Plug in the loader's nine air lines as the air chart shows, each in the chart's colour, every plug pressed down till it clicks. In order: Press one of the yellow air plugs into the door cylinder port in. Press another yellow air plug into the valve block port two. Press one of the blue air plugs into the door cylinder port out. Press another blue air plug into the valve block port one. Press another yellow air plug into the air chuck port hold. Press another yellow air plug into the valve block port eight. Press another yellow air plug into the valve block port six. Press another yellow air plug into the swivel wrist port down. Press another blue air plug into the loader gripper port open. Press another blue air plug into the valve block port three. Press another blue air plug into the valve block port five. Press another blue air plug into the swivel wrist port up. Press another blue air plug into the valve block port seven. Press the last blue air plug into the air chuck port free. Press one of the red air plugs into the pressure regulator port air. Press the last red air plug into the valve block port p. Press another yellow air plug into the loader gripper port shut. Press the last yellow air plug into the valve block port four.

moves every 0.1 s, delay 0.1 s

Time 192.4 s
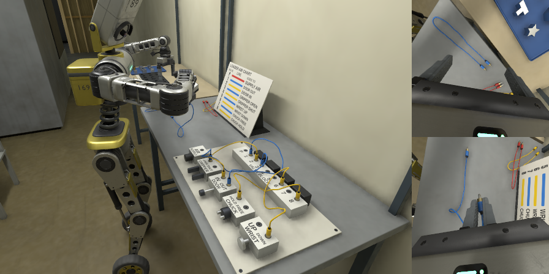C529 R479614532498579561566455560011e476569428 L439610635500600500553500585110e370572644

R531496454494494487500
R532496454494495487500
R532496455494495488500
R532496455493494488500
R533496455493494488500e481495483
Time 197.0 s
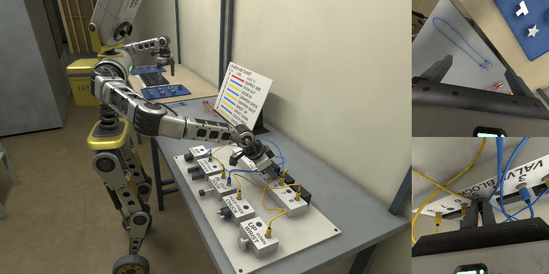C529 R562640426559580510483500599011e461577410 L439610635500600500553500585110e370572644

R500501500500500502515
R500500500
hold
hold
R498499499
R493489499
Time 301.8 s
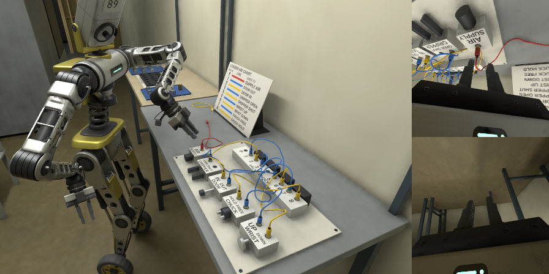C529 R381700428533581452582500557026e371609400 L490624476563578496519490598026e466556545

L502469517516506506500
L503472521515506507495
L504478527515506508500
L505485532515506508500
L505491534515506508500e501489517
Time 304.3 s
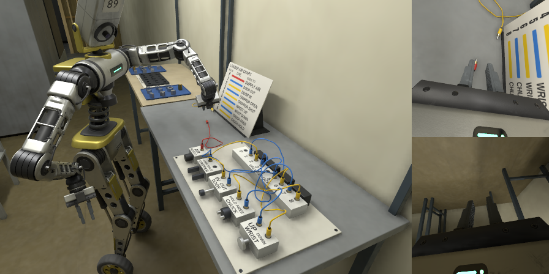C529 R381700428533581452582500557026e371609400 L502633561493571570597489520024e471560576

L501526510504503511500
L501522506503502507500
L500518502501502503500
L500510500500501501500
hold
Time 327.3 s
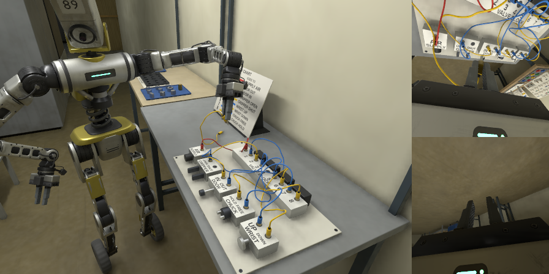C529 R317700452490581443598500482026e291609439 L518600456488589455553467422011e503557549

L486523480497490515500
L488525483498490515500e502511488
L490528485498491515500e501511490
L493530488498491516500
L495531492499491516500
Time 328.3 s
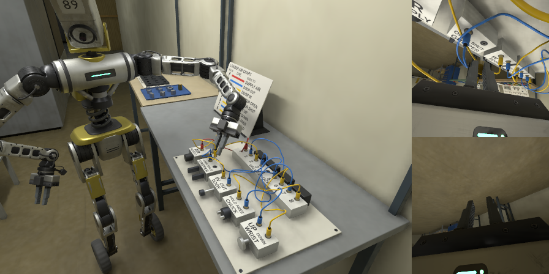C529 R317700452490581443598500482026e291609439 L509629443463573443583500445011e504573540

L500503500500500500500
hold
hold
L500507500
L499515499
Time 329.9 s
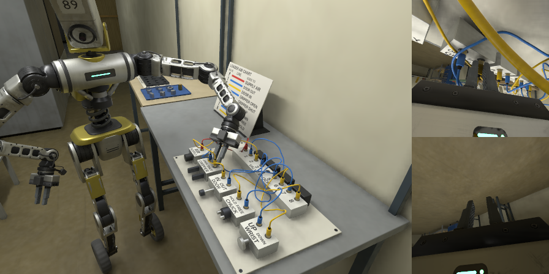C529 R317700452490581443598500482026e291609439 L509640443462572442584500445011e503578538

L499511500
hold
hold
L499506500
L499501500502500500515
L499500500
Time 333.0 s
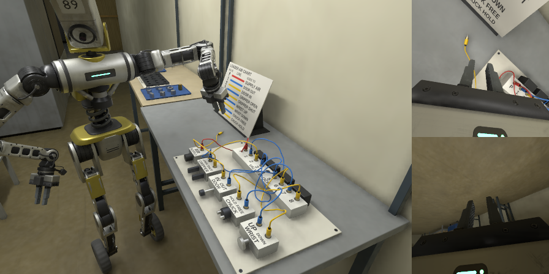C529 R317700452490581443598500482026e291609439 L517615511531590530578494437024e499557566

L502525529515501490500e502507498
L502530526515500491500
L502532523515500491500
L502532520515500490500
L501531516513500491500e507516477
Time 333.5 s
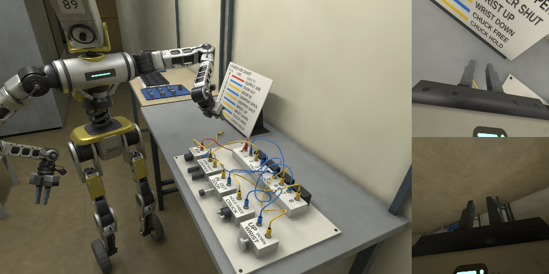C529 R317700452490581443598500482026e291609439 L519630526547571553576498435024e500560563

L501528511510500494500
L500524506506500497500
L500518502
L499510500500500499500
hold
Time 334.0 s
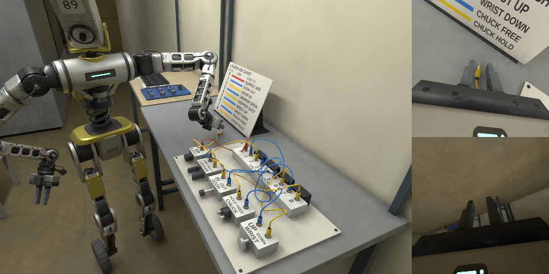C529 R317700452490581443598500482026e291609439 L519643530552559562576500435024e503567553

L500500500500500500500
hold
L501502500
L502512500500501500500
L502522500500503500500e500513496
L501521501e500513497
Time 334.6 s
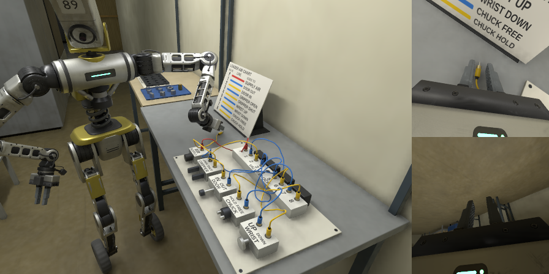C529 R317700452490581443598500482026e291609439 L519646530553559561576500435024e503568551

L501515500e500509497
L500508500
hold
L500502500
L500502500500500501476
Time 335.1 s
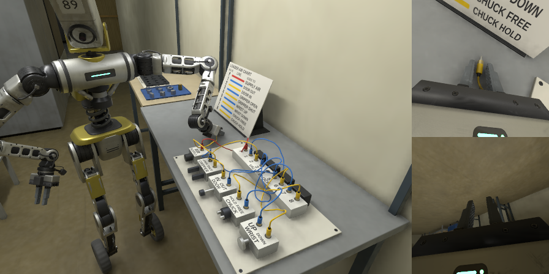C529 R317700452490581443598500482026e291609439 L520652530554558561574500433024e503573550

hold
hold
hold
L500500500
L500493500
L499483500
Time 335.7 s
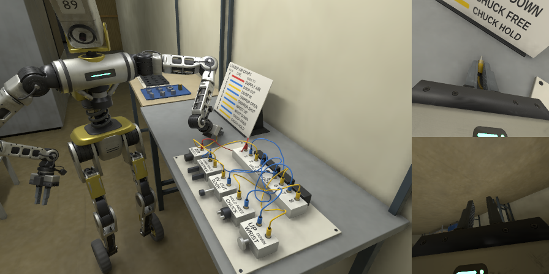C529 R317700452490581443598500482026e291609439 L520652530554558560574500433012e503573550

L497470498
L495463495
L497475496
L499492499
hold
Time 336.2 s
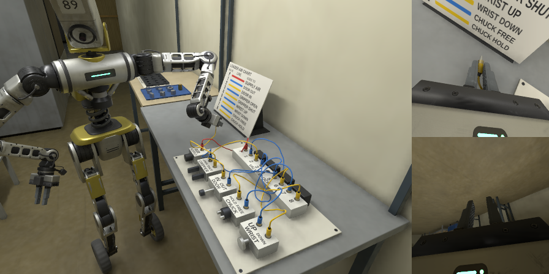C529 R317700452490581443598500482026e291609439 L518638528554559560574500433012e503568555

L500500500
L500498500499500500500
L499490497496498498500
L499480493493497495500
L498473488490495493500
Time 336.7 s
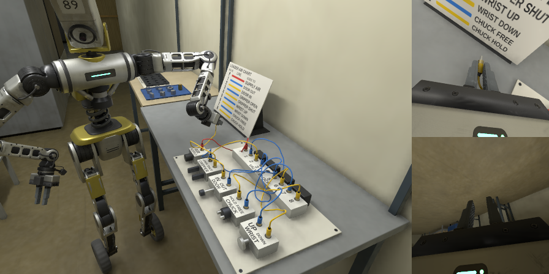C529 R317700452490581443598500482026e291609439 L518635528554560559576496435012e502567556

L496471485487493492500e499488505
L496471481486492491500
L496473479486492491500
L494477475485493492500e501489489
L494480471485493492500e502487484
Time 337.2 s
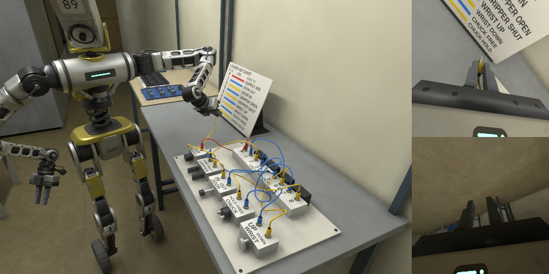C529 R317700452490581443598500482026e291609439 L516620518557565550580469450012e502562557

L494484469485492493500e502488480
L494488468485491493500e501486475
L494490467485491494500e500484475
L495491466485492494500e498483474
L500493466485492494500e498488477
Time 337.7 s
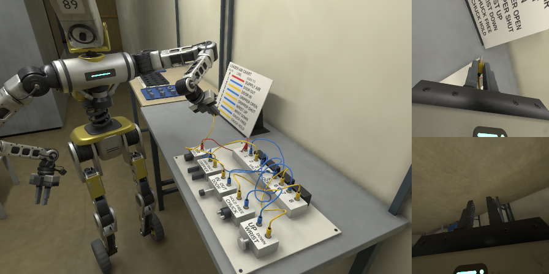C529 R317700452490581443598500482026e291609439 L512612500559571540581447475012e503555545

L506494466485491495500e499494482
L510494467484491495500
L513494468484491495500
L515495469485491496500
L518496469485491496500
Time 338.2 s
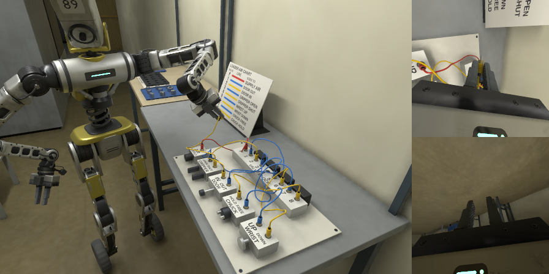C529 R317700452490581443598500482026e291609439 L517609482560575529577436506012e502551535

L520496471484491496500
L521496472484491496500
L523496473484491497500e498499490
L524497474485491497500
L524497474485491498500
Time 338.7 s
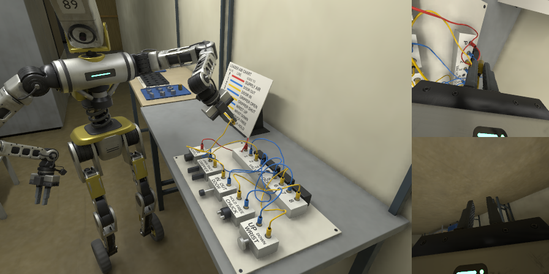C529 R317700452490581443598500482026e291609439 L530607465560578517568439541012e501552527

L524498474484490498500
L524498474484490498500
L524499475484490499500
L524501474484491500500
L524503474485491500500
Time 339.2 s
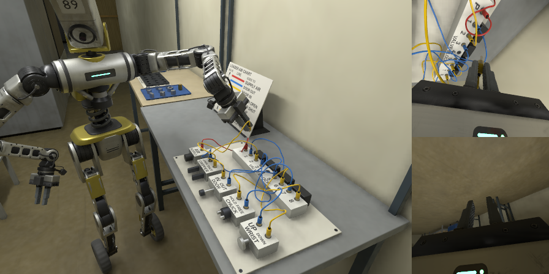C529 R317700452490581443598500482026e291609439 L542606452559580506557453567012e500555521

L524505475485490500500
L523508476484490500500
L521515478484490501500
L517522482485490501500
L512528487485490501500
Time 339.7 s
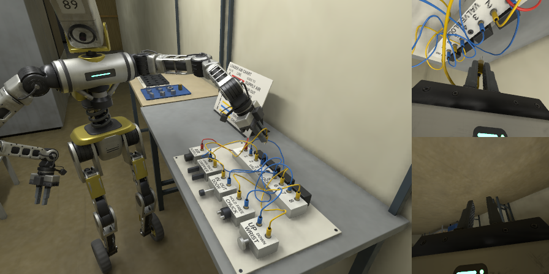C529 R317700452490581443598500482026e291609439 L554611439558581494542476588012e497562511

L508532491485490502500
L505532495487491502500
L503529497490493502500
L501525499494496501500
L500520500497499501500
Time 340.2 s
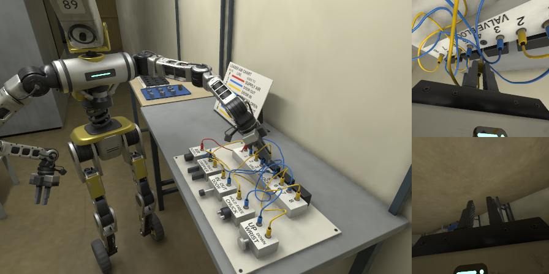C529 R317700452490581443598500482026e291609439 L557628435557581485527499596012e496572508

L499511501e501502499
hold
L500500500
hold
hold
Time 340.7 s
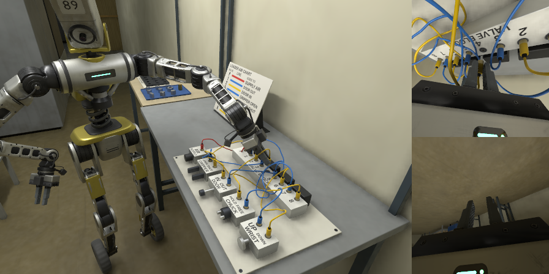C529 R317700452490581443598500482026e291609439 L557632435557581484527500596012e496574508

hold
L500507500
L501515500
L501516500
L500512500
L499507500
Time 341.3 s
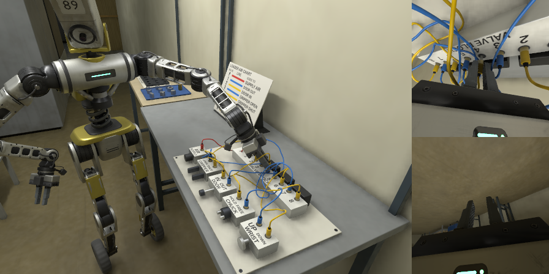C529 R317700452490581443598500482026e291609439 L558636435557581484527500596012e495576507

hold
hold
hold
L499506499
L499511499
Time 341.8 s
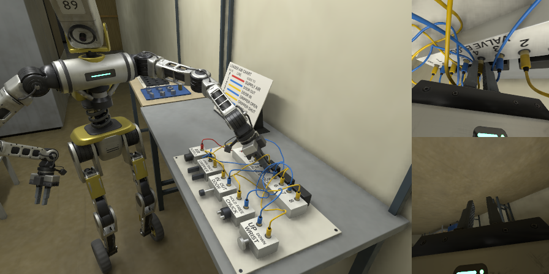C529 R317700452490581443598500482026e291609439 L558638435557580484527500596012e495577507

L499513499
L499515499
hold
hold
L499506499
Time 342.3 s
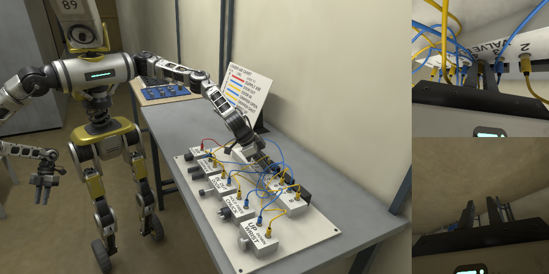C529 R317700452490581443598500482026e291609439 L558639435558580484527500596012e494578506

L499501500501500502515
L499500499
hold
L500500502
L499499502
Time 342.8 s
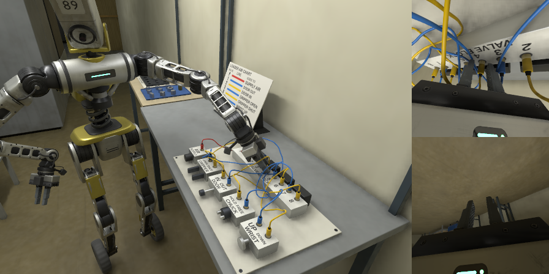C529 R317700452490581443598500482026e290609439 L557639435557581484527500596026e494578506

L494490503
L488478505
L483464506e511477521
L479458506500500502500e510475518
L478457506501500503500e507476516
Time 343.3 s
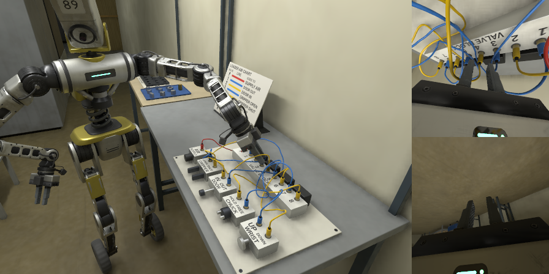C529 R317700452490581443598500482026e291609439 L551628437557581484527500596027e498572512

L476459506501500504533e505478513
L468466508501500504500e504480516
L459476511501500504500
L454486513501500504500
L453491513501500504500
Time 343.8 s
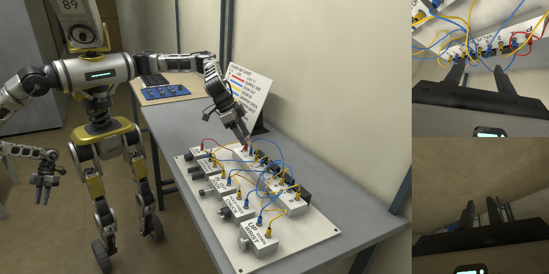C529 R317700452490581443598500482026e291609439 L534610442551585485527501596060e501562521

L452497513502500504500
L451499513502500504500e501496506
L450501513501500504500e500495503
L451502514501499504500
L451503514502499504500
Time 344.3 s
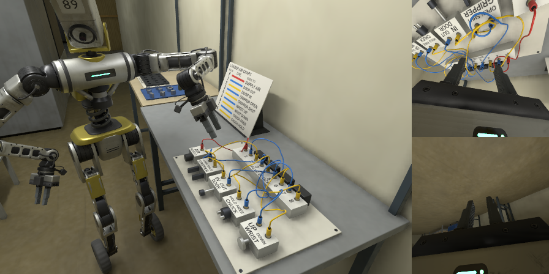C529 R317700452490581443598500482026e291609439 L507609450546588487527501596060e502559526

L450503513502500504500
L450503513501500504500
L451503513501500504500e497497489
L457503512501500504500
L464503510501500503500
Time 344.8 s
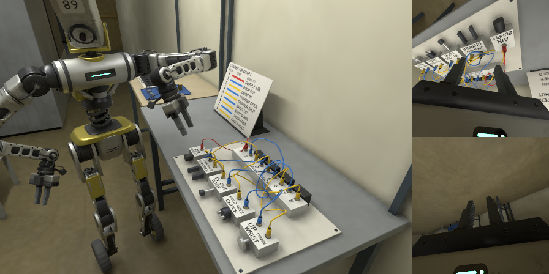C529 R317700452490581443598500482026e291609439 L481610457540591488527500596060e501559523

L472503507501500503500
L481502505
L490501503
hold
hold
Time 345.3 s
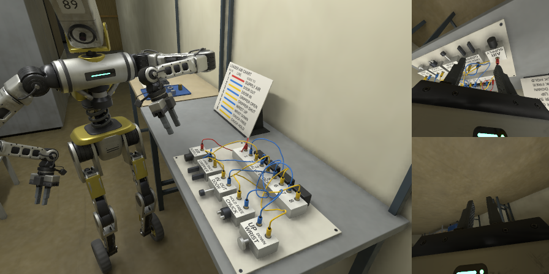C529 R317700452490581443598500482026e291609439 L470611460537592489527501596060e500559518

hold
hold
hold
hold
hold
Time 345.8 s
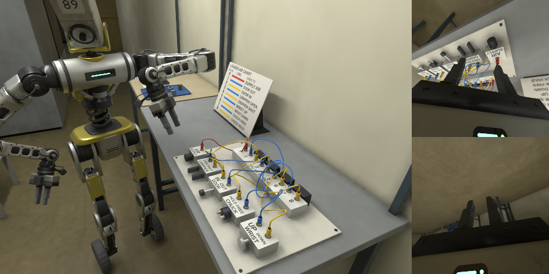C529 R317700452490581443598500482026e291609439 L470611460537592489527500596060e500559518

hold
hold
hold
hold
hold
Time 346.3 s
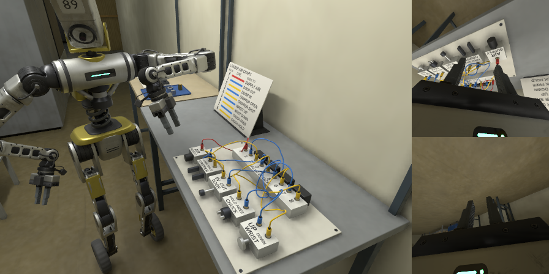C529 R317700452490581443598500482026e291609439 L470611460537592489527500596060e500559518

done
